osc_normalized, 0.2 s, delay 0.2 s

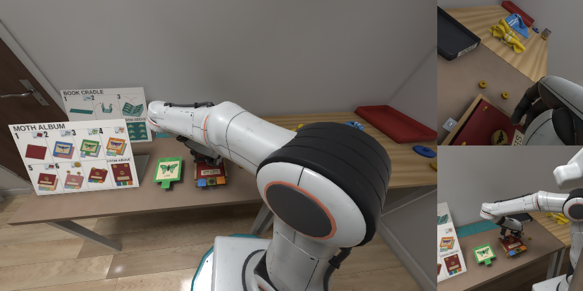R 432 223 88, 1 0 -100, 15 -99 0, 21, tips 24 37 154, 24 96 156, 9 62 105, -14 57 94, -31 56 84. Base. Camera 22 162 594, 71 4 -70, 6 -100 0

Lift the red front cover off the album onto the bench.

[0.004, 0.000, -0.070, 0.000, 0.000, 0.000, 0.70, 0.000, 0.000, 0.000, 0.000, 0.000, 0.000, 0.000, 0.000, 0.000, 0.000, 0.000, 0.000, 0.000, 0.000, 0.000, 0.000, 0.000, 0.000]
